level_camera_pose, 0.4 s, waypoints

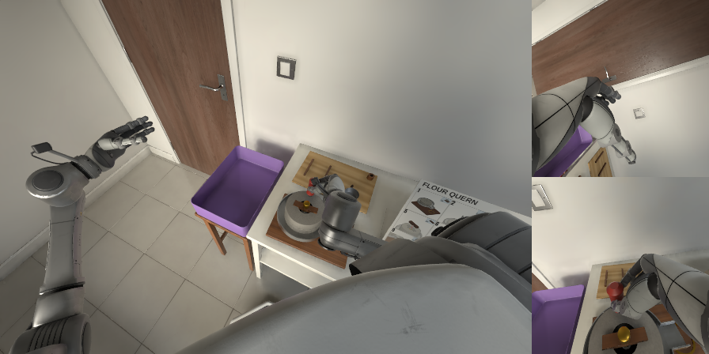R 173 600 425, -43 77 47, 75 1 66, 10, tips 16 33 134, 18 70 135, 7 49 67, -11 46 61. L -340 370 454, 90 -17 40, 34 -29 -90, 104, tips 9 10 133, 25 -112 135, 7 -113 135, -11 -113 131. Camera 815, 0 79 61, 100 0 0
R543650356457577547575501566010t500500500i500500500m500500500r500500500 L415592363590483540534471410104t500500500i500500500m500500500r500500500

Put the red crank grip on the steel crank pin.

R543653356458577548575500566000t504528489i504473490m500500501r500499501 L415592364590483539534471410104
